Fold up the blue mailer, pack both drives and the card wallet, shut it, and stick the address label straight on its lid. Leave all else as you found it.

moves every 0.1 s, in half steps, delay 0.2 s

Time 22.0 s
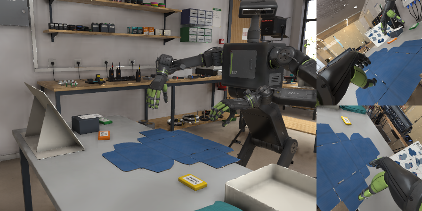C511 R505567574506599510457512410096t515488623i521606624m504606625r487607622l472604602e515527667 L567577532447585500584552513050t515484624i521419625m504418625r488419622l473418609e684545505

R523526475497468499500 L539556556493516525500
R523526475497468499500 L540554549493514520500i500492501
R523528475497468502500 L527536531495508512500
R524532473497466502500 L511514512
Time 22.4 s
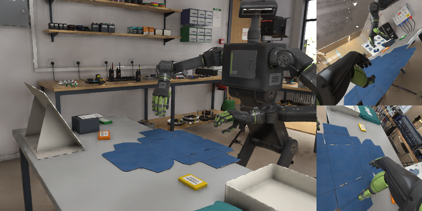C511 R510574568504599510482510402096t515488623i521606624m504606625r487607622l472604602e515531662 L574589544431573504573569499041t516479624i521423625m504422625r488420622l473419609e698560525

R524532470498464501500
R526534469498464501500
R527532471498464501500
R526532473497464502500
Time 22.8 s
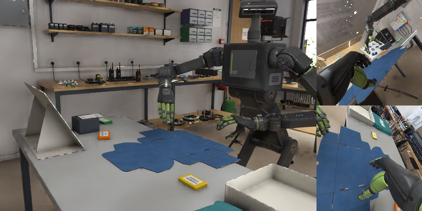C511 R515581562501600509508508401096t515488623i521606624m504606625r487607622l472604602e516534656 L578594548428569505569572495049t515485624i521421626m504421625r488420622l473419609e702565539

R526530473496464500500
R525532472497464499500
R524532470497464502500
R524534473497466502500
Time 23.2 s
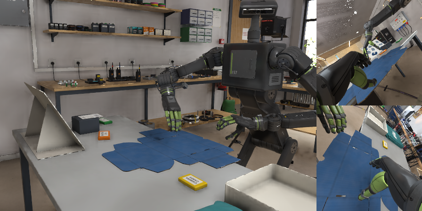C511 R521589555499600507535507407096t515488623i521606624m504606625r487607622l472604602e519538647 L578594548428569505569572495049t515485624i521421626m504421625r488420622l473419609e702565539

R518540483498476501500e515512466
R511548491498486501500
R505548497
R501546502
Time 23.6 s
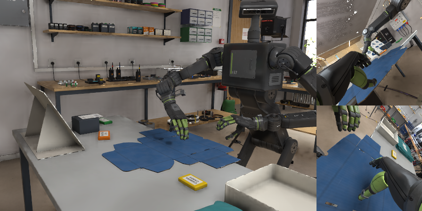C511 R525597549498600505556505417096t515488623i521606624m504606625r487607622l472604602e522542638 L578594548428569505569572495049t515485624i521421626m504421625r488420622l473419609e702565539

R501540502
R500534504501500502500
R500534507
R500532507m498502502
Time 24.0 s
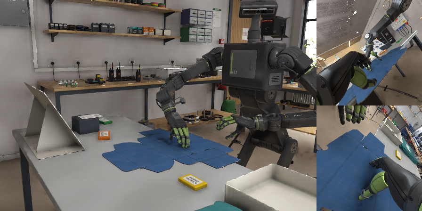C511 R526605548498600502558503419096t515488623i521606624m505605624r487607622l472604602e525546636 L578594548428569505569572495049t515485624i521421626m504421625r488420622l473419609e702565539

hold
hold
Rm498503503
L496500498
